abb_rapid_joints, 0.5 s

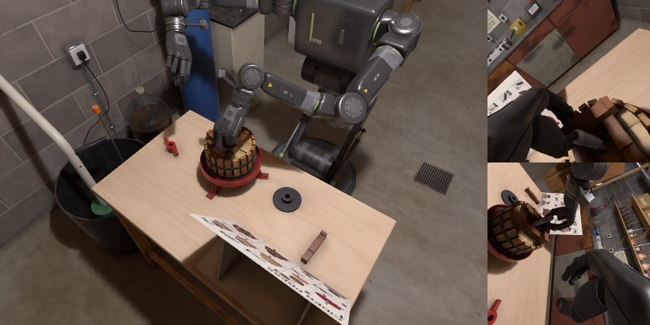R joints 87 69 -67 101 97 -54 -44, 546 -296 322, 49 -6 -87, 38 91 15, 28, tips 15 25 125, 23 68 125, 6 68 125, -10 40 66, -22 39 60. L joints 73 -1 -55 74 25 -92 51, 599 -52 218, 1 0 -100, -100 3 -1, 17, tips 15 -30 124, 23 -61 125, 6 -61 125, -10 -43 56, -22 -41 51. Torso joints 265. Base. Camera 1081 420 949, -48 -41 -78, -61 79 -3
T_ROB_R: MoveAbsJ [87.0,68.5,-66.8,101.3,96.9,-54.4,-43.8], vmax, fine, tool0;
T_ROB_R: g_MoveTo 27.7;
T_ROB_R: Set_thumb [15.1,25.5,124.5];
T_ROB_R: Set_index [23.5,67.9,125.3];
T_ROB_R: Set_middle [6.3,68.5,125.1];
T_ROB_R: Set_ring [-9.8,40.0,66.1];
T_ROB_R: Set_little [-21.5,38.8,59.9];
T_ROB_L: MoveAbsJ [72.7,-0.7,-55.3,74.0,25.4,-92.5,51.3], vmax, fine, tool0;
T_ROB_L: g_MoveTo 16.8;
T_ROB_L: Set_thumb [15.0,-29.5,124.4];
T_ROB_L: Set_index [23.5,-61.4,125.4];
T_ROB_L: Set_middle [5.5,-61.2,125.4];
T_ROB_L: Set_ring [-10.1,-43.2,55.6];
T_ROB_L: Set_little [-21.8,-41.5,50.7];
Set_torso [264.8];
Set_base [0.0,0.0,0.0];

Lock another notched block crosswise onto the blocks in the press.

T_ROB_R: g_MoveTo 27.6;
T_ROB_R: Set_thumb [15.0,25.6,124.5];
T_ROB_R: Set_index [23.9,67.5,125.3];
T_ROB_R: Set_ring [-9.9,40.2,65.7];
T_ROB_R: Set_little [-21.3,38.8,59.9];
T_ROB_L: g_MoveTo 28.9;
T_ROB_L: Set_thumb [15.0,-23.6,124.4];
T_ROB_L: Set_index [23.4,-68.0,125.4];
T_ROB_L: Set_middle [5.5,-68.4,125.5];
T_ROB_L: Set_ring [-10.1,-41.5,59.7];
T_ROB_L: Set_little [-21.8,-40.4,53.2];
Set_base [0.0,0.1,0.0];
